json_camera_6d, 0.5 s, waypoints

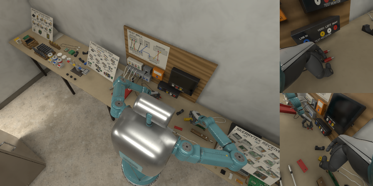R 418 216 1331, -26 51 82, 3 -84 54, 10, tips 18 29 106, 18 65 108, 6 43 74. L 175 69 1637, 30 76 58, -74 57 -37, 11, tips 17 -29 107, 17 -65 108, 6 -44 74. Base. Camera 1418, 1 -54 -84
{"right": {"position": [0.418, 0.216, 1.331], "rotation": [-0.965, -0.163, -0.207, 0.027, -0.844, 0.536], "gripper": 0.010, "thumb": [0.018, 0.029, 0.106], "index": [0.018, 0.065, 0.108], "middle": [0.006, 0.043, 0.074]}, "left": {"position": [0.175, 0.069, 1.637], "rotation": [0.608, 0.314, -0.729, -0.736, 0.568, -0.368], "gripper": 0.011, "thumb": [0.017, -0.029, 0.107], "index": [0.017, -0.065, 0.108], "middle": [0.006, -0.044, 0.074]}, "base": [0.000, 0.000, 0.000]}

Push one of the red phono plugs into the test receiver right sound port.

{"right": {"position": [0.418, 0.216, 1.331], "rotation": [-0.965, -0.163, -0.207, 0.027, -0.844, 0.536], "gripper": 0.010, "thumb": [0.018, 0.029, 0.107], "index": [0.018, 0.065, 0.107], "middle": [0.006, 0.043, 0.074]}, "left": {"position": [0.168, 0.077, 1.640], "rotation": [0.608, 0.313, -0.730, -0.735, 0.570, -0.368], "gripper": 0.001, "thumb": [0.018, -0.034, 0.107], "index": [0.018, -0.057, 0.108], "middle": [0.006, -0.044, 0.074]}, "base": [0.000, 0.000, 0.000]}
